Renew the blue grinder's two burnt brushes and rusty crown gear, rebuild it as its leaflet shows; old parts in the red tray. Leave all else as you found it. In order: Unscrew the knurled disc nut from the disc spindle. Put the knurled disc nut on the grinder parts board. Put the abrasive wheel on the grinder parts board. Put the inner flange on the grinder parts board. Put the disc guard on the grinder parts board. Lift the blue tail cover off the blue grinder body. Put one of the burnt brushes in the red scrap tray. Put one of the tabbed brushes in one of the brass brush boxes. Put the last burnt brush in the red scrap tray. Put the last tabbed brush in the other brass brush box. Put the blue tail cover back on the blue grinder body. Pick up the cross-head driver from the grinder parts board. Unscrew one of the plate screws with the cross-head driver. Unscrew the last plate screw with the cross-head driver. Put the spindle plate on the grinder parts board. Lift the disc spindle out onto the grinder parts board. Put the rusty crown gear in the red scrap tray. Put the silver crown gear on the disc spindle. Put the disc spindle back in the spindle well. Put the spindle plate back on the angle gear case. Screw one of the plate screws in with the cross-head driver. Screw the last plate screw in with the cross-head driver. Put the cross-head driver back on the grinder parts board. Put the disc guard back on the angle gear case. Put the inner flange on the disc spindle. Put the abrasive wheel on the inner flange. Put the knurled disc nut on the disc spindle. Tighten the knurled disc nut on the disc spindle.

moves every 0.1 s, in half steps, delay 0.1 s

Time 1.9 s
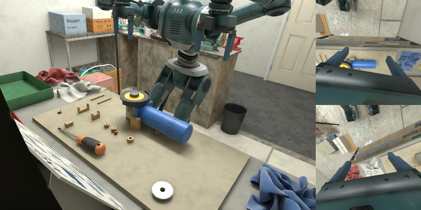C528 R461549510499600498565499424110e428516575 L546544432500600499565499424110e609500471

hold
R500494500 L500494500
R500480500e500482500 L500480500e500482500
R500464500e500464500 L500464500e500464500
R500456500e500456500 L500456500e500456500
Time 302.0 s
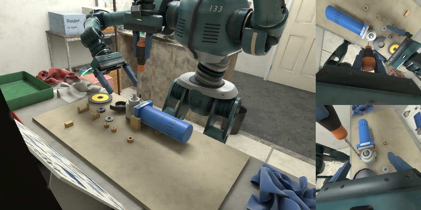C528 R473575423559565453438499421110e428536523 L487547425499600501403499524029e552477389

L500500500
hold
L500500500500500500500
hold
L500500500
L500502500
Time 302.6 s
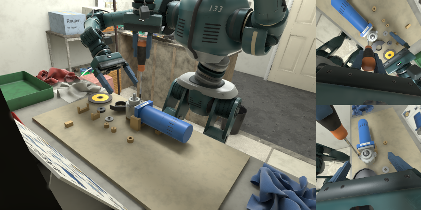C528 R473575423559565453438499421110e428536523 L487547425499600501401499514029e552476390

L498506500
L498510500
L498512500500506500500
L500508500500544500500
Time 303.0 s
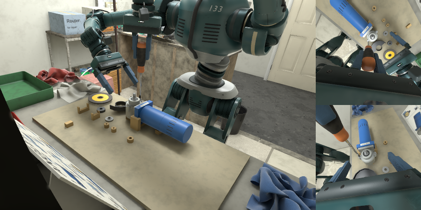C528 R473575423559565453438499421110e428536523 L487549425500600501401500516029e551477389

L500504500500584500500
L500504498500604500500e498526484
L500504498500608500500
L500504500500606502500
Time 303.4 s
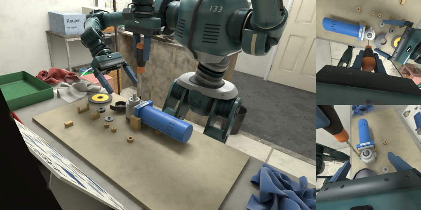C528 R473575423559565453438499421110e428536523 L487549425501600501435500576029e550482386

L500504500500606502500
L500504500500608500500
L500504500500606500500
L500504498500606500500
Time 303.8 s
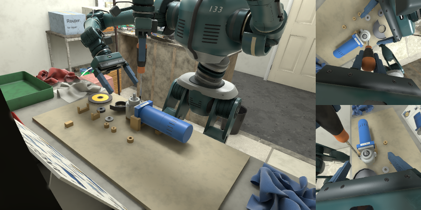C528 R473575423559565453438499421110e428536523 L487549425502600500500500600029e549487384

L502504498500608500500
L502504498500608500500e499520490
L502504500500606500500
L500504500500608500500
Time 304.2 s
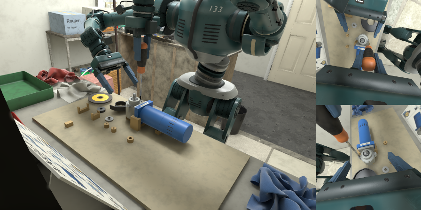C528 R473575423559565453438499421110e428536523 L487549426501600499578500562029e548494381

L500504498500608500500
L500504498500606500500
L500504498500606500500
L500504500500608500500
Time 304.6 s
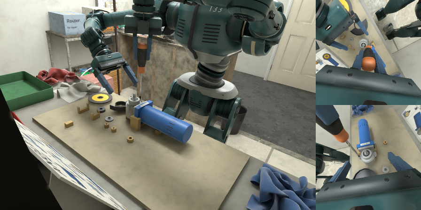C528 R473575423559565453438499421110e428536523 L488549425500600499599500487029e547499379

L500504500500608500500
L500502500500606500500e496514499
L500502500500606500500
L500504500500608500500
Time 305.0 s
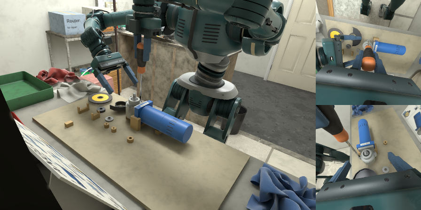C528 R473575423559565453438499421110e428536523 L488549425499600499559500419029e546503379

L500504500500606500500
L500504500500606500500
L500504500500600500500
L500504500500562500500
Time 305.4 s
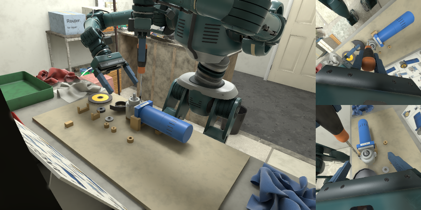C528 R473575423559565453438499421110e428536523 L488549425499600500485499401029e546506379

L500504500500522500500
hold
hold
L500494500
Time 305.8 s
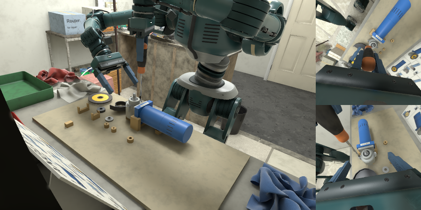C528 R473575423559565453438499421110e428536523 L488549425499600500475499403029e545507379

L500486500500492500500
L500486500500454500500
L500494500500416500500e503478504
L500500500500398500500
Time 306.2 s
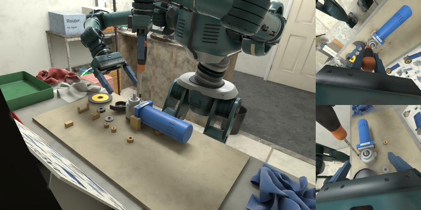C528 R473575423559565453438499421110e428536523 L488547425499600499508499400029e546504379

L502500500500394500500
L502498500500394500500
L500500500500396500500
L500500500500396500500
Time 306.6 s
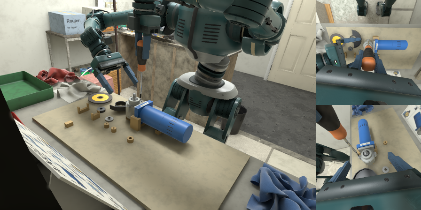C528 R473575423559565453438499421110e428536523 L488547425500600498577499436029e547500379

L500500500500394500500e507478503
L500498500500394500500
L500498500500394500500
L500500500500394502500
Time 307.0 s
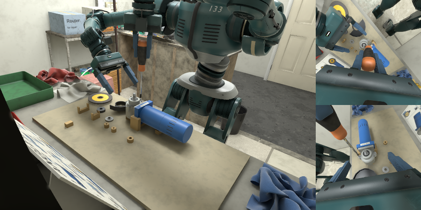C528 R473575423559565453438499421110e428536523 L488547426501600499599499511029e548496380

L500500500500394500500e507474507
L500500500500394500500
L500500500500396500500
L500500500500396500500
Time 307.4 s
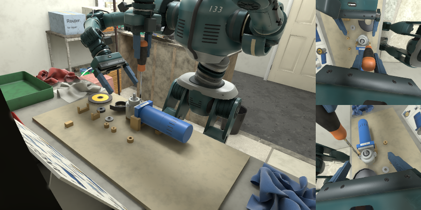C528 R473575423559565453438499421110e428536523 L488548425502600500561499579029e549491382

L500500500500394500500
L500500500500394500500
L500498500500394500500e506466515
L500498502500394500500
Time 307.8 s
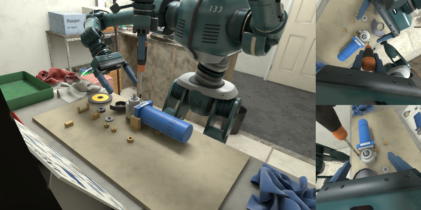C528 R473575423559565453438499421110e428536523 L487548425501600501485499599029e550485384

L500498500498394500500
L500500500500394500500
L500500498500396500500
L500500498500396500500
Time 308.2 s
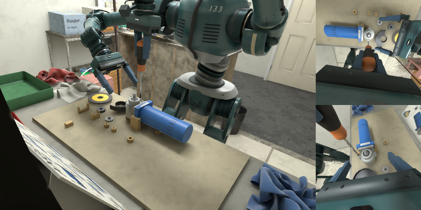C528 R473575423559565453438499421110e428536523 L487548425500600501419499558029e551479388

L500498500500402500500
L500498502500438500500
L500500500500478500500
hold
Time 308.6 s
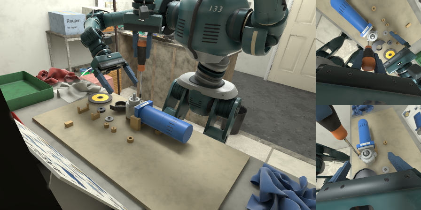C528 R473575423559565453438499421110e428536523 L488547425499600501401499515029e552475391

hold
L500502500
L502504500
L502510500
L500512500500506500500
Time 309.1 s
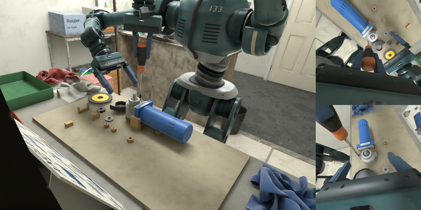C528 R473575423559565453438499421110e428536523 L488548425499600501401499515029e552475390

L500508500500544500500
L500504500498584500500
L500504500500602500500e493526483
L500504498500608498500
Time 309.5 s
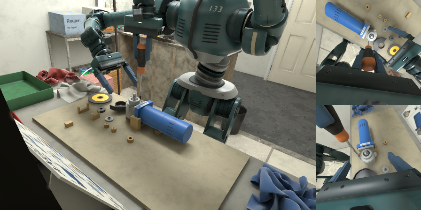C528 R473575423559565453438499421110e428536523 L488549425500600501415499553029e551479387

L500504500500608500500
L502504500500606500500
L502504498500606500500
L500504498500608500500
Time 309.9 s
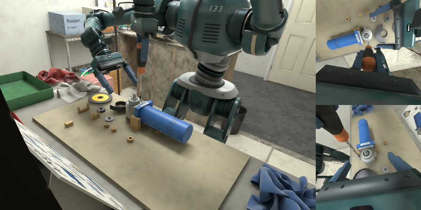C528 R473575423559565453438499421110e428536523 L487549425501600501480499598029e550486384

L500504500500608498500
L500504500500608498500
L502504500500606500500e497522492
L502504500500606500500
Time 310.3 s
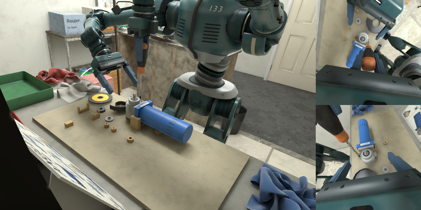C528 R473575423559565453438499421110e428536523 L487549425501600500556499583029e549492381

L500504500500608500500
L500504500500608498500
L500504500500608498500
L502504500500608500500
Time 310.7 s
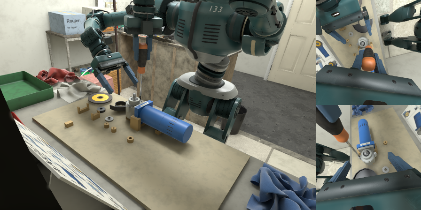C528 R473575423559565453438499421110e428536523 L488549425501600499596500527029e548496380

L502504500500606500500e497520494
L500504500500608498500
L500504500500608498500
L500506500500606498500
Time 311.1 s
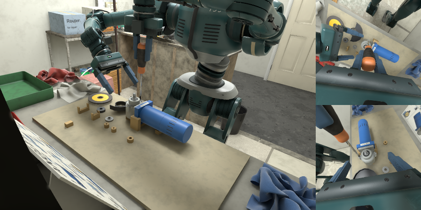C528 R473575423559565453438499421110e428536523 L488549425500600499580499441029e547501379

L502506500500606498500
L502506498500608498500e498512498
L502504498500608498500
L502504498500600498500
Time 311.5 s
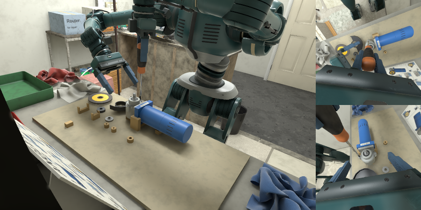C528 R473575423559565453438499421110e428536523 L488549425499600499514500401029e546504378

L502504500498564498500
hold
hold
hold
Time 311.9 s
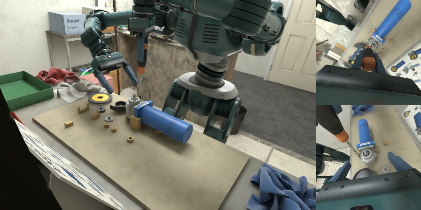C528 R473575423559565453438499421110e428536523 L488549425498600500476499403029e546506378

L500496498
L500488498500494498500
L500486498500456498500
L500494500498416500500
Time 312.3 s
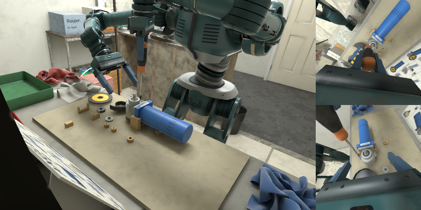C528 R473575423559565453438499421110e428536523 L488548425499600499490499400029e546504379

L500500502500398500500
L500498502500396502500
L500498500500396500500
L500500500500394500500e507476503
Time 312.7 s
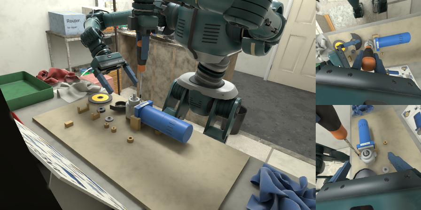C528 R473575423559565453438499421110e428536523 L488548425500600499563499422029e547501379

L500500500500394500500
L500500500500394500500
L500500500500394500500
L500500502500394502500
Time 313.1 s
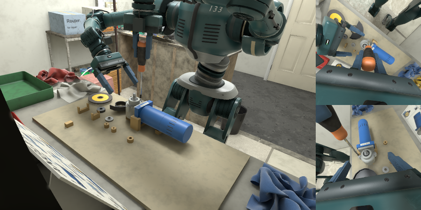C528 R473575423559565453438499421110e428536523 L488548425501600499598499482029e547497380

L500500502500396502500
L500498500500396500500e505472509
L498498498500394500500
L498498500500394500500
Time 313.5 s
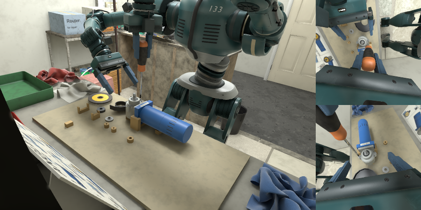C528 R473575423559565453438499421110e428536523 L487548425501600500575499566029e549491382

L500500500500394500500
L500500500500394500500
L500500502500394500500e506468513
L500498500500394500500
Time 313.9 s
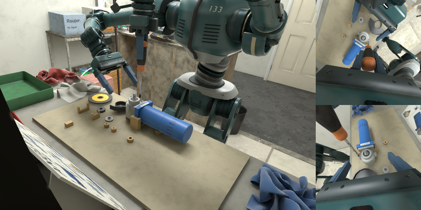C528 R473575423559565453438499421110e428536523 L487548425501600501505499600029e550486384

L500498500500394500500
L500500500500396500500
L500500500500396500500
L502500500500394500500
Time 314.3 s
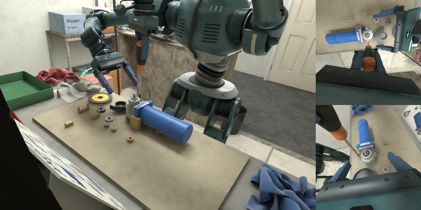C528 R473575423559565453438499421110e428536523 L487548425500600502432499573029e551479387

L502498500500394500500e506464527
L500498500500402500500
L498498500500438500500
L500500498
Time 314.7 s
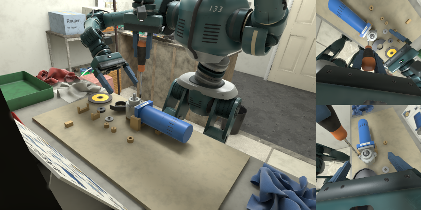C528 R473575423559565453438499421110e428536523 L487548425499600501401499516029e552473392

L500500498
hold
hold
L502502500
L502504500
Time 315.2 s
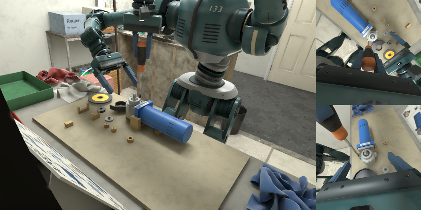C528 R473575423559565453438499421110e428536523 L487548425499600501401499515029e552473392

L502510500500498500500
L500512500500506500500
L500510500500542500500
L500504500500580498500
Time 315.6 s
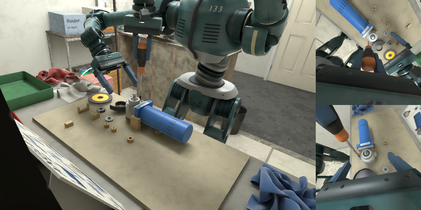C528 R473575423559565453438499421110e428536523 L488549425499600502402499520029e552475391

L500504500500598498500
L500504498500602500500
L502504498500602500500
L502504500500602500500
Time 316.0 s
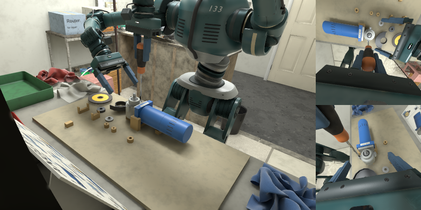C528 R473575423559565453438499421110e428536523 L487549425500600501440499580029e551482386

L500504500500604500500
L500504500500604500500e494524489
L502504498500602500500
L502504498500602500500
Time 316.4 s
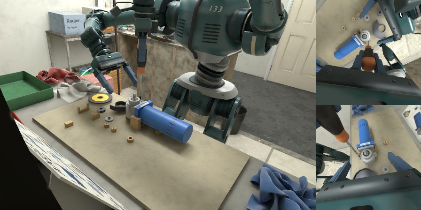C528 R473575423559565453438499421110e428536523 L487549425501600501513499599029e550487383

L502504498500602498500
L502504500500602498500
L502504500500604498500
L502504500500604498500
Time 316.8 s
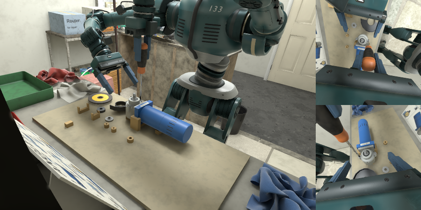C528 R473575423559565453438499421110e428536523 L488549425501600500578499563029e549493381

L502504498500602498500e497518494
L502506498500602498500
L502506500500604498500
L502506500498596498500
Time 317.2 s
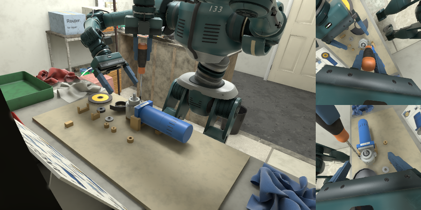C528 R473575423559565453438499421110e428536523 L488549425500600499600500492029e548498380

L502506500498562500500
hold
L502506498500508498500
L500504498500504498500
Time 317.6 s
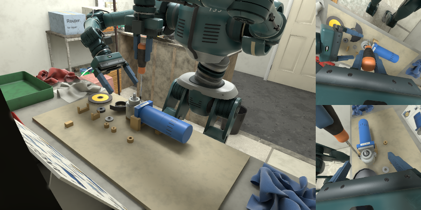C528 R473575423559565453438499421110e428536523 L488549425499600499590500457029e548499379

hold
L502504500498508498500
L502504500498536498500
L502504500498568498500
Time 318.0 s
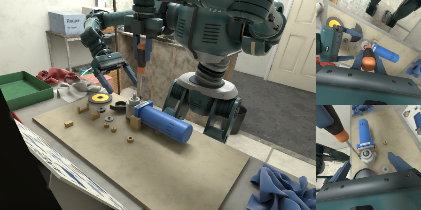C528 R473575423559565453438499421110e428536523 L488549425500600499590500456029e548499379

L502506500500582498500
L500506500500580498500
L500506500498552498500
hold
